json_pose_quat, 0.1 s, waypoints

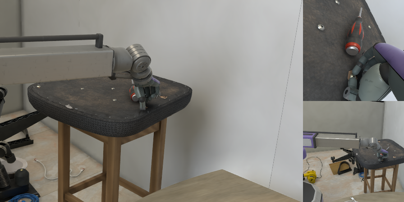R 557 729 196, 17 3 -98, -16 99 1, 0, tips 18 35 104, 20 56 103, 6 36 87, -9 32 78, -18 32 70. Camera 964 -713 783, -24 90 -35, 96 28 7
{"arm": {"position": [0.557, 0.729, 0.196], "rotation": [0.088, -0.078, 0.993, 0.010], "gripper": 0.000, "thumb": [0.018, 0.035, 0.104], "index": [0.020, 0.056, 0.103], "middle": [0.006, 0.036, 0.087], "ring": [-0.009, 0.032, 0.078], "little": [-0.018, 0.032, 0.070]}}

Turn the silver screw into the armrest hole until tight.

{"arm": {"position": [0.556, 0.726, 0.193], "rotation": [0.049, 0.124, 0.991, -0.006], "thumb": [0.019, 0.044, 0.099], "index": [0.021, 0.049, 0.099], "middle": [0.007, 0.033, 0.080], "ring": [-0.008, 0.030, 0.072], "little": [-0.016, 0.032, 0.064]}}
